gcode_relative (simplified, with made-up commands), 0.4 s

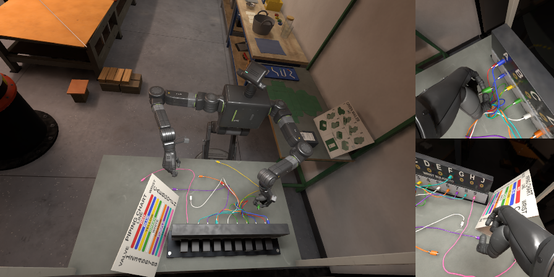R 404 -401 1053, 6 35 -93, 98 -18 0, 14, tips 18 27 106, 17 68 107, 7 43 74, -10 40 66, -21 40 59. L 589 46 1023, 30 -43 -85, -9 -90 42, 2, tips 19 -34 106, 19 -58 107, 7 -45 63, -10 -43 55, -22 -42 50. Base. Camera 866 -398 2057, -56 14 -81, 3 99 15

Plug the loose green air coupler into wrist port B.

T1 G91 G1 X0.3 Y0.0 Z-0.1
T2 G91 G1 X42.6 Y-1.5 Z-21.4 A-0.9 B0.4 C6.9 S0.0
T2 M100 (thumb) 1.2 -6.0 -3.2
T2 M100 (index) 1.7 5.4 -2.6
